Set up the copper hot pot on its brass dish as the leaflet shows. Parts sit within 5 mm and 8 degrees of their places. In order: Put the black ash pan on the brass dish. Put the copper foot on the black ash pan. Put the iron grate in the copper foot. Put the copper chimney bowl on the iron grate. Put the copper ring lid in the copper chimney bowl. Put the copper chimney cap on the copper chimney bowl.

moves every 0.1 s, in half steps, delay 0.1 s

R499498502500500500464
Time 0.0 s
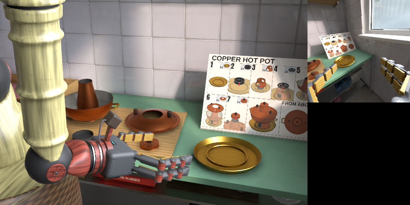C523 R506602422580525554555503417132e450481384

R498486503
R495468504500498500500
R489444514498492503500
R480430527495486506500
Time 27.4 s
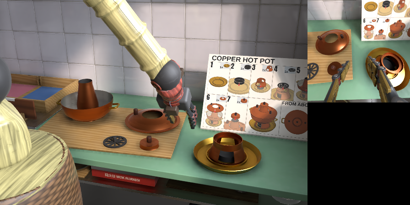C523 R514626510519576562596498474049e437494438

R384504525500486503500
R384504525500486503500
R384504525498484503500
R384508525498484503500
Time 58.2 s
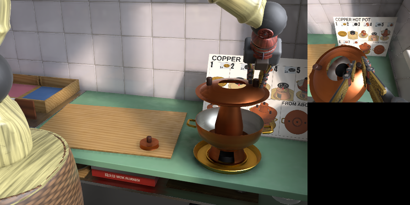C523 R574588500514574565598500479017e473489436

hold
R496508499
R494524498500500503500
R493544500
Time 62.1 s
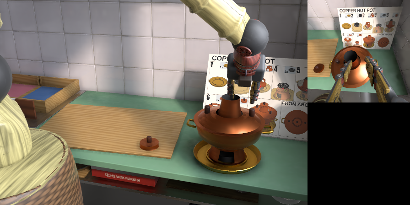C523 R554597489515575564597500476046e460484431

R388536493499504502500
R388542503498504503500
R390540512
R389542524497502500500
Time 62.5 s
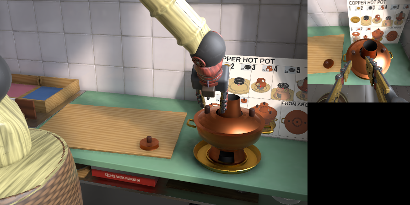C523 R535605489517576563596500474046e447481431

R393542532497504500500
R397540543499504502500
R403538552499504502500
R405540559499504502500
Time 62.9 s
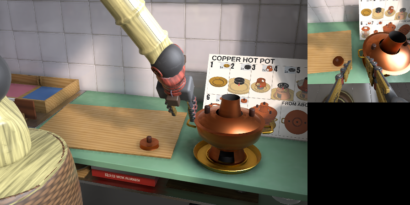C523 R514613497519576562596500471046e436482433

R409540561499504502500
R414542561499504502500
R421544555
R437542543e488528519
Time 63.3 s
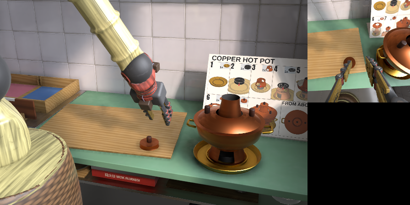C523 R497623509520578560595500468046e428487437

R457538530500500500500e503520522
R478530516e511514518
R488522506e509514514
R497508500
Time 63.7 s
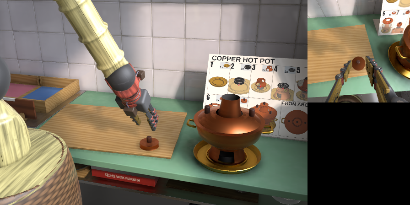C523 R489631515521578559595500467046e429490440

R498500499
hold
hold
hold
